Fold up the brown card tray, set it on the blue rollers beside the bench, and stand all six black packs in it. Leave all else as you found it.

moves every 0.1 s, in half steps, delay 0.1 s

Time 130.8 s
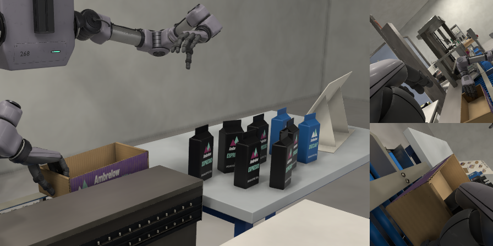C514 R416622565535594497551484584003t515537624i521555625m505554624r489554621l470554609e340592605 L499546689474582449538557573096t515512623i526394624m505394625r484394622l460398603e472542787

R502526500
R500544500
R500554500
R500560502
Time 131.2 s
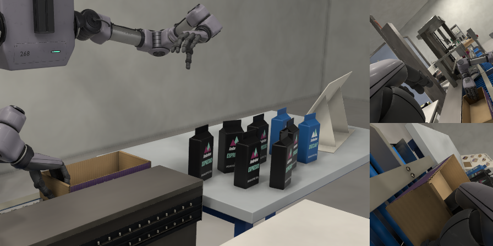C514 R416629565532594496554485583003t515537624i521555625m505554624r489554621l470554609e341593607 L499546689474582449538557573096t515512623i526394624m505394625r484394622l460398603e472543787

R500562502
R500562502
R500558500
R500544500
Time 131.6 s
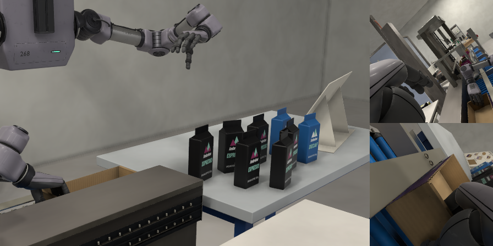C514 R417642565533594496554485583003t515537624i521555625m505554624r489554621l470554609e343594609 L499546689474582449538557573096t515512623i526394624m505394625r484394622l460398603e472543787

R500528500
R500512500
hold
hold
